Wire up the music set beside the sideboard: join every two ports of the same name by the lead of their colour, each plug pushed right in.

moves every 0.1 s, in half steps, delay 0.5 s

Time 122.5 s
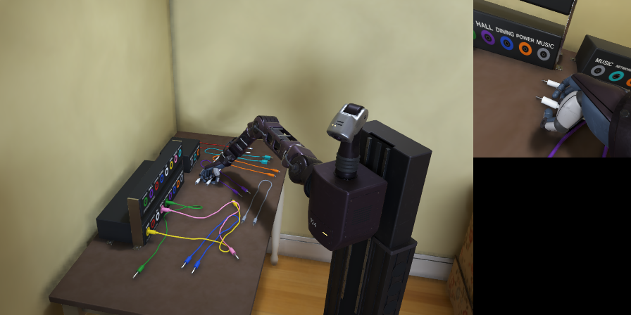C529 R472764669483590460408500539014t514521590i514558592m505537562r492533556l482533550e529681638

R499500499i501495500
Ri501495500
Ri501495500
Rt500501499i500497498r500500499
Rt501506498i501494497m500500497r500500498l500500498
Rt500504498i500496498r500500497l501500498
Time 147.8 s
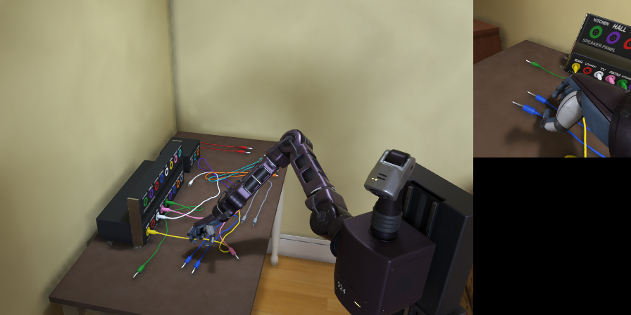C529 R471749548487590458405500530014t515521591i514558591m505537562r492534556l482533549e547665567

R493526467
R489538455
R489544452
R492548460
R494546472
R497542486500498500500
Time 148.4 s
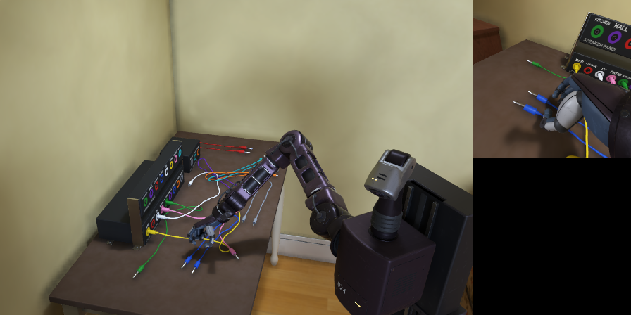C529 R471750547487590458405500530014t515521591i514558591m505537562r492534556l482533549e547666567

R499534493
R497522497
hold
hold
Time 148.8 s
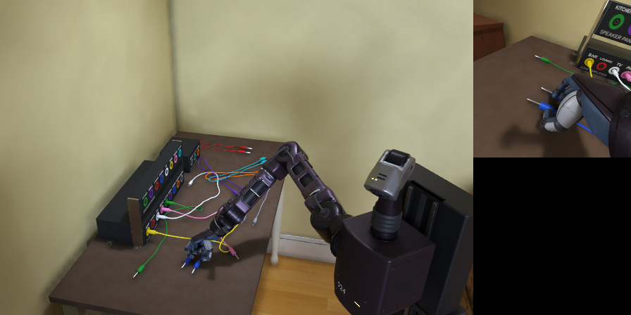C529 R469759539487590458405500530014t515521591i514558591m505537562r492534556l482533549e545677569

hold
Rt499500500
Rm500500501
Ri500499501
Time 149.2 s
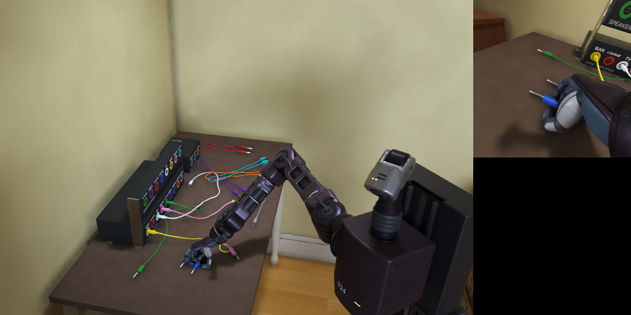C529 R469764538487590458404500529014t515521590i514558591m505537562r492534556l482533549e543682569

Rt499501500
hold
R500502497i499500500
Rm500500501
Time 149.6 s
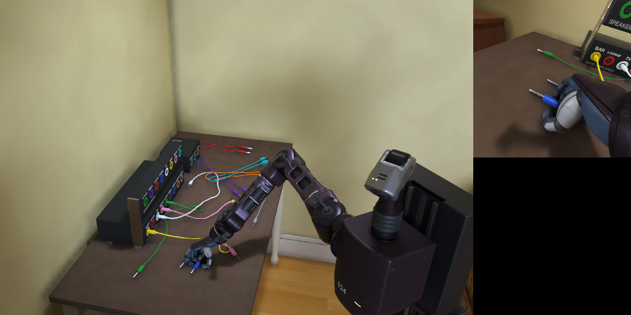C529 R469764538487590458404500529014t515521590i514558591m505537562r492534556l482533549e543682569

hold
R497502497500502500500t500505500i500495500
R497502497500504500500
R494502497500506500500i501495500
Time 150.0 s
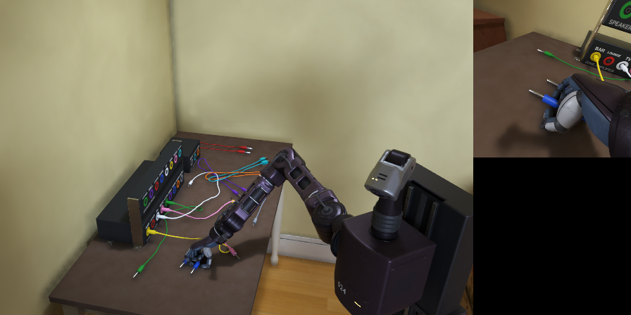C529 R469764538487590458404500529013t514521590i514557592m505537562r492534556l482533549e543682569

R493502496500508500500t500502500i500495500
R493502496500508500500i500501500
R494502494500506500500t500497500i500499500
R494504494500504500500t501501499i501496498m500500499r500500499
